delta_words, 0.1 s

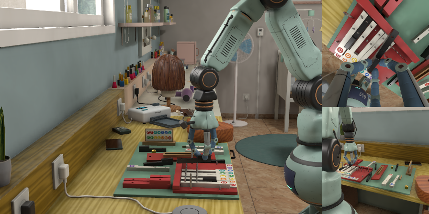R 138 426 1338, 1 100 0, -13 0 99, 18, tips 0 -18 147, 14 9 147, -15 8 147. Base. Camera 521, 0 20 98, 100 1 0

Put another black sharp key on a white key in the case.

R right 15 down 5 near 3 cw 10 close 15t500505498i499497498m502496499
